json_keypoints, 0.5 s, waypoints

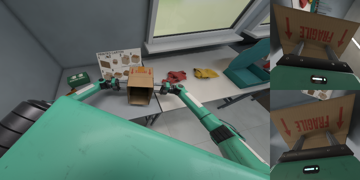R 559 45 974, -26 97 1, -3 0 -100, 80. L 506 239 975, 28 -96 -1, 4 0 100, 80. Base. Camera 122 27 1565, 52 20 -83, 36 -93 0
{"right": {"points": [590.6, -71.1, 973.4, 560.6, 44.8, 1023.9, 558.1, 44.7, 924.3]}, "left": {"points": [472.3, 353.9, 976.2, 508.3, 238.8, 1024.7, 504.5, 238.9, 924.7]}, "base": [0.0, 0.0, 0.000]}

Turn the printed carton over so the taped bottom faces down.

{"right": {"points": [561.5, -76.8, 974.3, 580.3, 51.1, 986.4, 502.5, 29.4, 928.5]}, "left": {"points": [449.3, 334.5, 976.4, 532.0, 234.9, 988.7, 453.3, 212.7, 930.9]}, "base": [0.1, 0.0, -0.001]}
